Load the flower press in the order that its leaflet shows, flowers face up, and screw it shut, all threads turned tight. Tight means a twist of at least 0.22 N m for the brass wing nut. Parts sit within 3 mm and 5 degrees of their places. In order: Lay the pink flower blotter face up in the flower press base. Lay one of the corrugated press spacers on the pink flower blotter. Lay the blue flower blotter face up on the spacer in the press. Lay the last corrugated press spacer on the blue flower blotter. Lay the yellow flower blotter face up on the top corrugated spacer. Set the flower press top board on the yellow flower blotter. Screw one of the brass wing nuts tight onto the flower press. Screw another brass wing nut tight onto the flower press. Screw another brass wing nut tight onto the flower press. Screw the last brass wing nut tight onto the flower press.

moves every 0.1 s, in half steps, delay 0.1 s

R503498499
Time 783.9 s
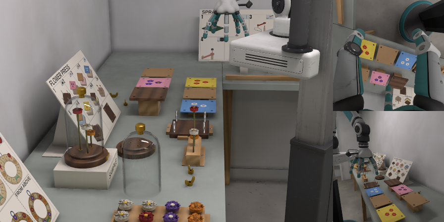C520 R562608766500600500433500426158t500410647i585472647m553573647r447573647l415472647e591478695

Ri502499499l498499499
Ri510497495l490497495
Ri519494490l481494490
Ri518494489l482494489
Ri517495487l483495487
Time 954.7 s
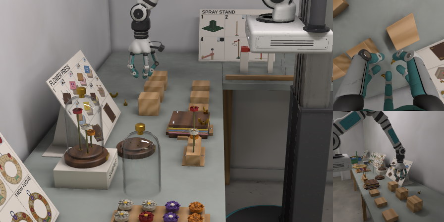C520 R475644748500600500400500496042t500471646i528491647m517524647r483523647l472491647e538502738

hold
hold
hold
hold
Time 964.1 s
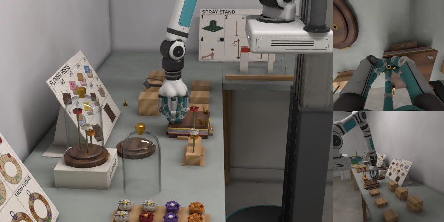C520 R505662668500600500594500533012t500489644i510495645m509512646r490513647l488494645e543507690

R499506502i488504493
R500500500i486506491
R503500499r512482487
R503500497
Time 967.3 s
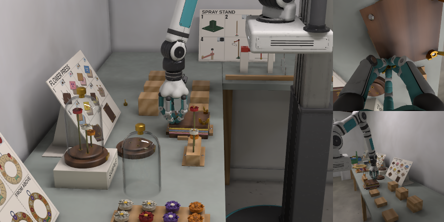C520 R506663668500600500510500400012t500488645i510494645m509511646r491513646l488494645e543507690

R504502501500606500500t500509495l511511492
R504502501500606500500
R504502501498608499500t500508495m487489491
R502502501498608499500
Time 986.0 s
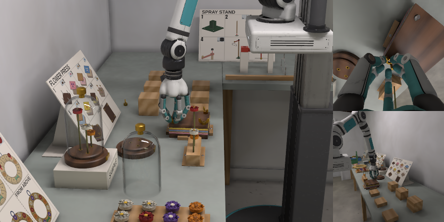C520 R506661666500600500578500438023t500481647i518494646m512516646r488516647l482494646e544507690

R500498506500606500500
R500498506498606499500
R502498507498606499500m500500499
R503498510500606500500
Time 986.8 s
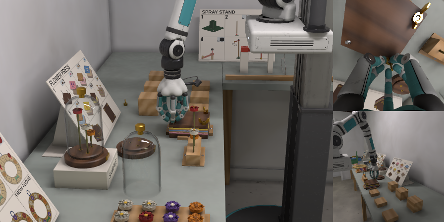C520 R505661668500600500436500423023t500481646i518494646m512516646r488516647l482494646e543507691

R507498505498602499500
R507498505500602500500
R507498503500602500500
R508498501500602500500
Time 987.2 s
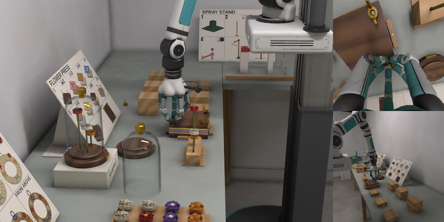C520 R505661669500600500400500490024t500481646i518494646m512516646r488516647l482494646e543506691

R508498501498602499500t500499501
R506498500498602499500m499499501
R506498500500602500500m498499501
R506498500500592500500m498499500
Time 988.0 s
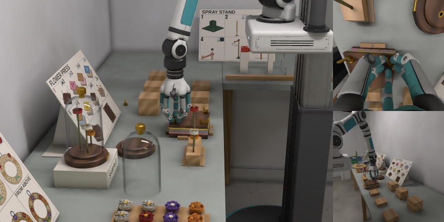C520 R507661669500600500448500585024t500480647i518494646m513516648r488516647l482494646e544506691

R501496503500496500500m497499498
R500484504500478500500t500500499
R498476506499456502500m497499498
R497478501499428502500t500501500
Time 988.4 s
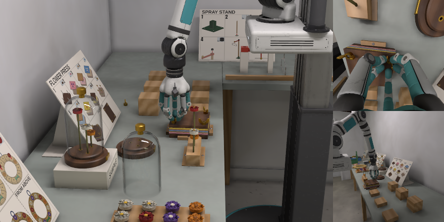C520 R507660669500600500438500578023t500480647i518494646m511515646r488516647l482494646e544505691

R498484495500406500500m500501500
R498492495500398500500m501501501
R499496497500396500500
R502498501502396501500m501500501
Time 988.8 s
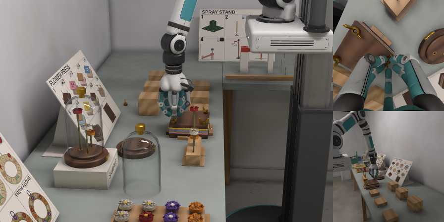C520 R506657668500600500402500520022t500481647i518494646m510516646r488516647l482494646e546503692

R503498503502396501500
R503498503500396500500
R501498503500396500500
R502498501500396500500
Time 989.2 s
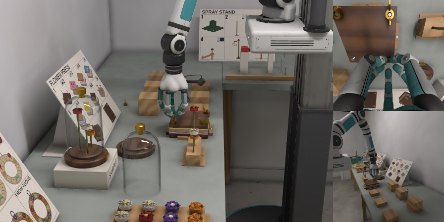C520 R506657668500600500417500444023t500481647i518494646m511516647r488516647l482494646e546503692

R502498501500396500500
R502498501500396500500
R501498503500396500500
R501498503500396500500
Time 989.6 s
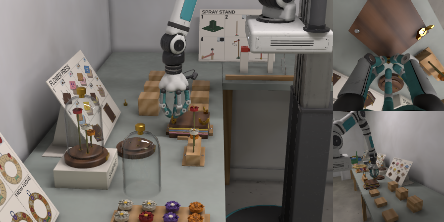C520 R506657668500600500482500402023t500481647i518494646m511516647r488516647l482494646e546503692

R504498501500396500500
R506498502499396502500
R507498505499396502500
R506498507502396501500
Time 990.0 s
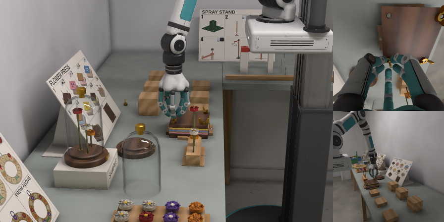C520 R506657668500600500557500418023t500481647i518494646m511516647r488516647l482494646e546503692

R504498506502400501500
R502502505500418500500
R502506507500442500500
R502518505500470500500
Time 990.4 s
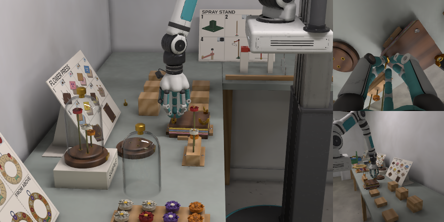C520 R507658669500600500596500472023t500481647i518494646m511516647r488516647l482494646e546503692

R504524501500500500500
R504516500499546502500
R505504498499584502500
R507498498498600499500
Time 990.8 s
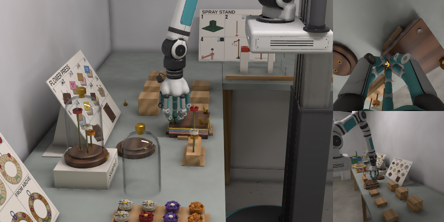C520 R507662669500600500590501457023t500481647i518494646m511516647r488516647l482494646e544506691

R505498498498602499500
R503498497500602500500t500500499
R503498497500602500500
R501498496500602500500
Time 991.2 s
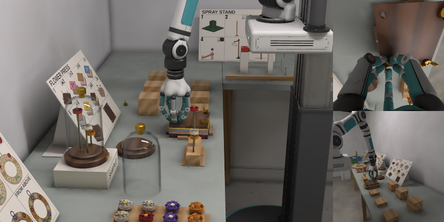C520 R507662668500600500535500406023t500480647i518494646m511516647r489516647l482494646e544506690

R501498498500602500500t500501499r500499499
R499498497498602499500
R499498497498602499500
R498498499500602500500r499498500
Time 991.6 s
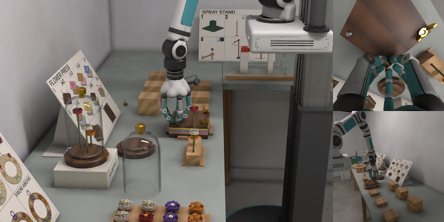C520 R507662667500600500459500409023t500480646i518494646m511516647r490517646l482494646e544506690

R498498499500602500500
R497498501500602500500t500501500r498497500
R497498503500602500500t500502500
R497498503500602500500
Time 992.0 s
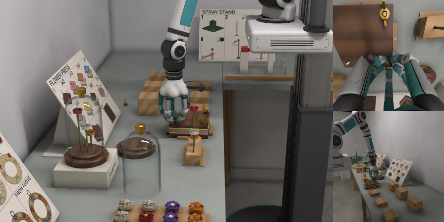C520 R506662667500600500407500463023t500480646i518494646m511516647r490516647l482494646e544507690

R497498503499602502500t500500501r497497500
R498498506499604502500
R498498506498606499500r497498500
R500498506498606499500
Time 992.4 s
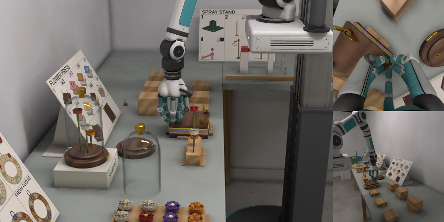C520 R505662667500600500408500540022t500480647i518494646m511516647r490515647l482494646e543507690

R500498506500606500500t500500499r497498500
R502498507500606500500
R503498508500604500500t500501499r497499500
R504498506500590500500r497500500
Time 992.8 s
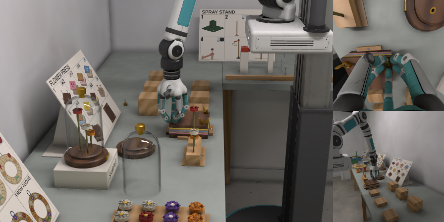C520 R504662668500600500466500594022t500480647i518494646m511516647r489514646l482494646e543507691

R503498503500550500500
R501498503500516500500
Rr497500501
hold
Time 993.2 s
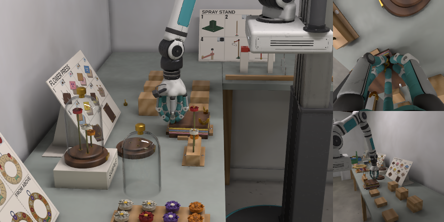C520 R504662669500600500497500600023t500480647i518494646m511516647r488515646l482494646e543507691

hold
R502484501499480502500t500502499r498500500
R504474500499456502500
R509474499500430500500
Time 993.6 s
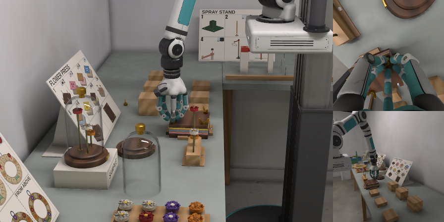C520 R504660668500600500487500599023t500481646i518494646m511516647r487515647l482494646e543506691

R513484501500408500500t500500501r502501500
R508492501500398500500t500499501
R504496501500396500500
R502498501500396500500
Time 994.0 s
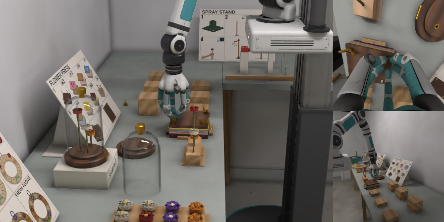C520 R506657668500600500426500567023t500481647i519494646m511516647r488516647l482494646e545503692

R501498503500396500500
R501498503500396500500
R502498501500396500500
R504498501502396501500
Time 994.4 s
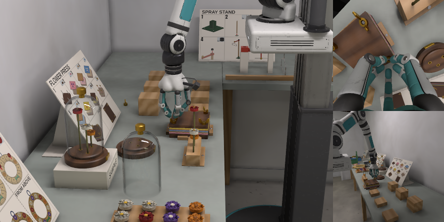C520 R506657668500600500400500495023t500481647i519494646m511516647r488516647l482494646e545503692

R504498501502396501500
R502498501500396500500
R501498503500396500500
R501498503500396500500
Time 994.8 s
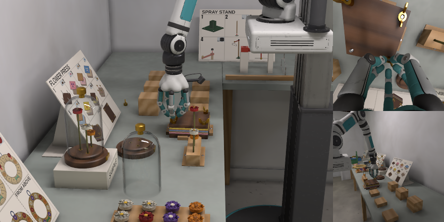C520 R506657668500600500434500425023t500481647i519494646m511516647r488516647l482494646e546503692

R501498503500396500500
R501498503500396500500
R500498504500396500500
R497498503500396500500
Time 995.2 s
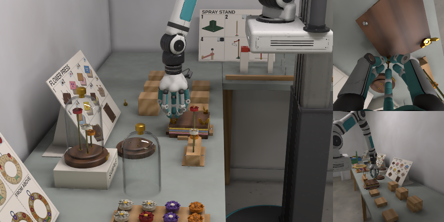C520 R506657668500600500507500400023t500481647i519494646m511516647r488516647l482494646e545503692

R495498502500400500500
R497502501500416500500
R500506500499438502500
R502516501499466502500
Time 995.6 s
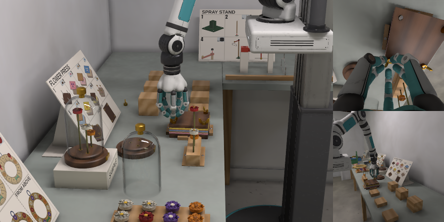C520 R505658668500600500569500427023t500481647i519494646m511516647r488516647l482494646e545504692

R501524503500496500500
R503518503500544500500
R502504505500584500500
R504498506500602500500
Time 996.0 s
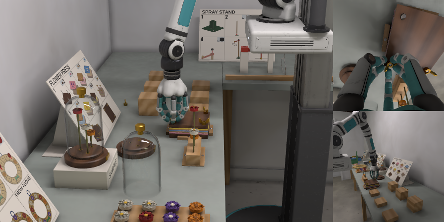C520 R505662669500600500558500419023t500481647i518494646m511516647r488516647l482494646e543507691

R504498506499604502500
R506498507499604502500i500501501r500498500
R507498505498604499500r499497500
R505498504498604499500r499496499
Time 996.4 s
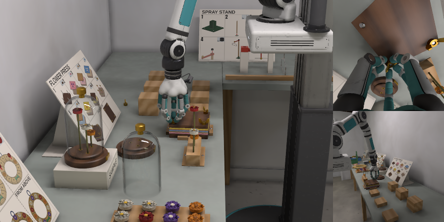C520 R505662669500600500483500401024t500481647i519493647m511516647r489518647l482494646e543507691

R507498503500604500500i500502500
R506498502500576500500r499496499
R504498501500534500500
Rr499496499
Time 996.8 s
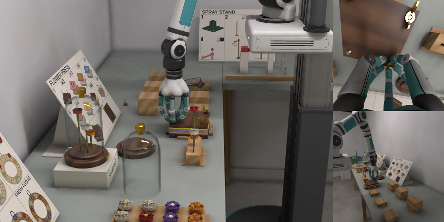C520 R506662669500600500428500431023t500481647i519494647m511516647r489517647l482494646e543506691

hold
Ri499501499
hold
R503498503500528500500
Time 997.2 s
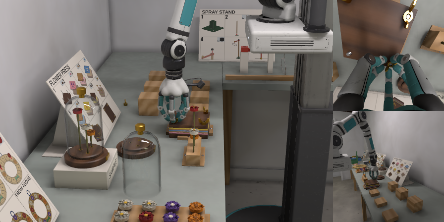C520 R506662669500600500427500431023t500481647i518494647m511516647r489516647l482494646e543506691

R504498501500570500500r499496498
R504498500500594500500
R504498500500600500500m500500499
R504498500500602500500r498497499
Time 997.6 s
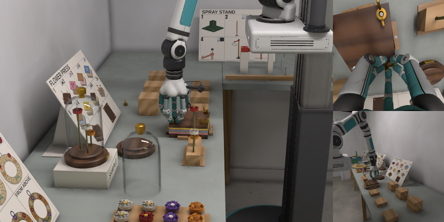C520 R507662669500600500402500478022t500481647i518494647m511516647r489515646l482494646e543506691

R503498497499602502500
R503498497499602502500
R503498497498602499500m500500501r499499500
R501498498498602499500i500502499
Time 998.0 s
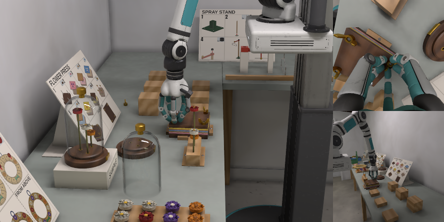C520 R507662668500600500415500553022t500481647i518493647m511515646r488514646l482494646e544506690

R501496498500602500500r500499500
R501496498500600500500
R499498497499600502500i501505500
R499498497499598502500
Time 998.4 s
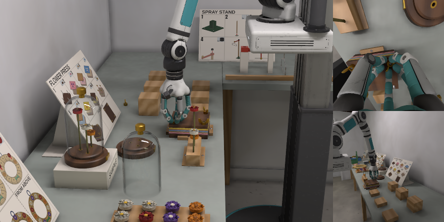C520 R507662667500600500475500597023t500481647i517490646m511516647r489517647l482494646e544507690

R498498499500590500500
R498498499500576500500r497494499
R499498502500558500500r497492499
R501498503497538501500r497491499
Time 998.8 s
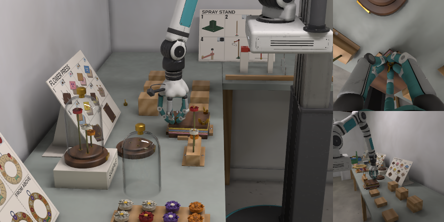C520 R506662667500600501536499593025t500481647i515487646m511516647r492522647l482494646e543507690

Ri504511500r495489498
Ri505513501r494487498
Ri506514501r493486498
R502498501500502500500i506515500r493485497
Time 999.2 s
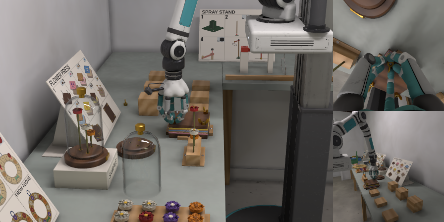C520 R506662667500600500546500589025t500481647i515486646m511516647r493522648l482494646e543507690

Ri507516500
Ri507517500r492484496
Ri507517500r492483496
Ri507517500r494484496
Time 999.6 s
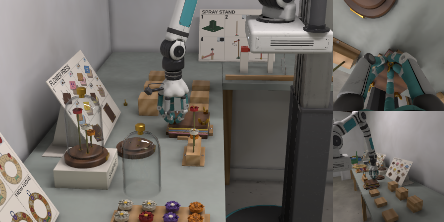C520 R506662666500600500546500589025t500481647i516488646m511516647r492521648l482494646e543507690

Ri507518499r493484495
Ri507518499r493483495
R503498503499476502500t500497500i511518499m502503500r491485495l496499501
R505498504499432502500t500493500i515517499m504506500r488488495l493498501
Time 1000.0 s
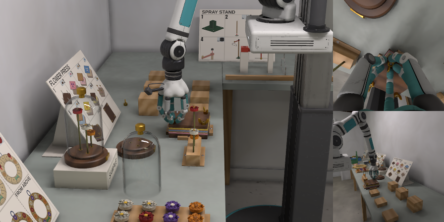C520 R506662666500600500543500590024t500481647i517490646m511516647r491520647l482494646e543507690

R505498504500414500500t500491500i519516498m506507500r485492495l491497500
R505498504500422500500i519513499m504506500r486495496
R502496505500444500500i516510499r489497497
R502494505500470500500i502497501r499505502
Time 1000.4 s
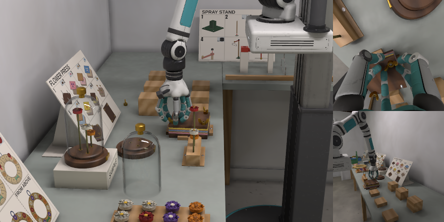C520 R507662667500600500486500599040t500472647i535506645m516523647r475511642l474491646e544507690

R503488503500482500500i493490502r505509504
R502478505500480500500i491489502r507509504
R494470517499474502500i493492501r506507502
R479466537499470502500i496494500r505504501
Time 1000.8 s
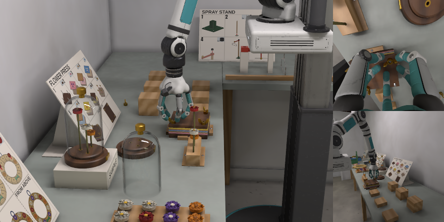C520 R506659668500600500468500595042t500471647i531496647m517524647r479520646l473491647e545505691

R466468562500468500500
R454476585500464500500
R445482599502460501500
R440484606502458501500
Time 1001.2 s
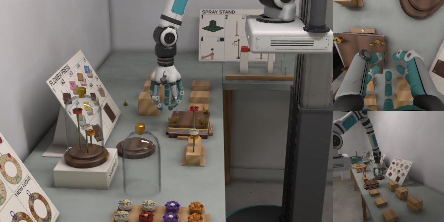C520 R497653683500600499445500583042t500471647i528491647m517524647r483523647l473491647e544501700

R437484609502458501500
R436484610500456500500
R438486611500454500500
R437488613502454501500
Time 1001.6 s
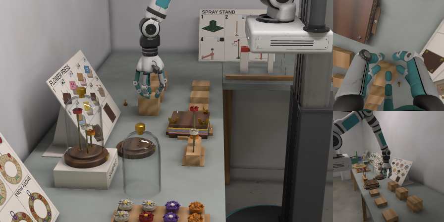C520 R483650706500600499420501561042t500471647i528491647m517524647r483523647l473491647e539501714

R436490610502456501500
R436494610502456501500
R438504611502456501500
R438514611501458503500
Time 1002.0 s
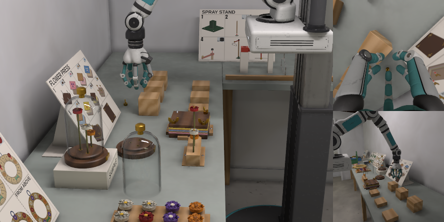C520 R469649731500600500405501531042t500471647i528491647m517524647r483523647l473491647e534506728

R445532599501460503500
R457552578502462501500
R472564551502464501500
R489564524502468501500
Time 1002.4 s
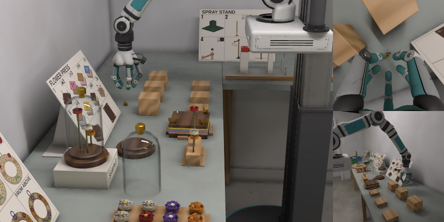C520 R457658751501600500400501501042t500471647i528491647m517524647r483523647l473491647e527518739

R498552506501474503500
R503534499499482502500
R503518499499490502500
hold
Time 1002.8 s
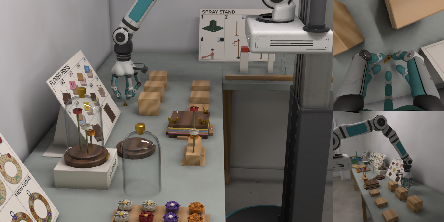C520 R456668752500600500401500483042t500471647i528491647m517524647r483523647l473491647e523528741

hold
hold
hold
R501510503
R501522503500502500500
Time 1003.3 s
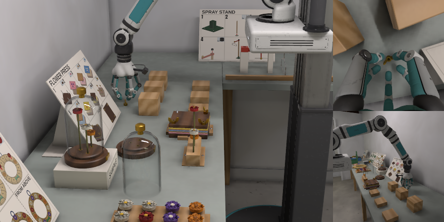C520 R456669752500600500402500483042t500471647i528491647m517524647r483523647l473491647e523529741

R502528501
R502526501
R502522501
R504514501
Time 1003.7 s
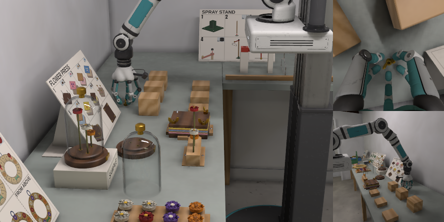C520 R456674752500600500401500483042t500471647i528491647m517524647r483523647l473491647e521533741

R502504501
R502500501
hold
hold
Rt500504500i496501500m498497500r502497500l503501500
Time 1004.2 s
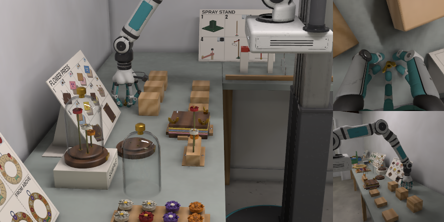C520 R456677752500600500401500483042t500471647i528491647m517524647r483523647l473491647e520535741

Rt500508500i493502500m496494500r504494500l506502500
Rt500510500i490503500m494491500r506492500l509503500
Rt500511500i489504500m493490500r507491500l511504500
Rt500506500l511504500
